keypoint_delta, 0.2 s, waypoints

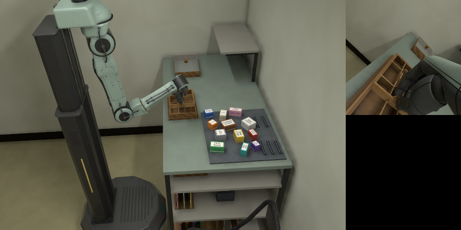R -9 1096 1555, 12 99 9, -9 -8 99, 0, tips 19 48 148, 31 65 149, 8 64 149, -14 51 67. Base. Camera 1178, -3 61 79, 100 5 0

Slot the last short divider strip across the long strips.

R503511500495500501495500501t501515495i499493497m500492496r500500500 B500500500
